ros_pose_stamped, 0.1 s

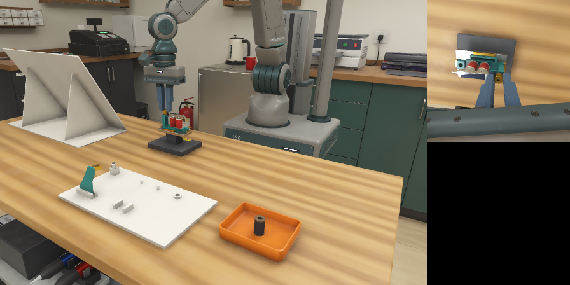R 412 -182 122, 0 0 -100, 21 -98 0, 13. Base. Camera 1090 414 353, -79 -50 -36, -54 84 1
pose: {position: {x: 0.4121, y: -0.1816, z: 0.1223}, orientation: {x: 0.995, y: 0.103, z: 0.001, w: 0.000}}
gripper: {position: 0.0129}
base: {forward: 0.0000, left: 0.0000, turn_left: 0.000}

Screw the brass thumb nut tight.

pose: {position: {x: 0.4121, y: -0.1809, z: 0.1233}, orientation: {x: 0.999, y: 0.047, z: 0.001, w: 0.000}}
gripper: {position: 0.0002}
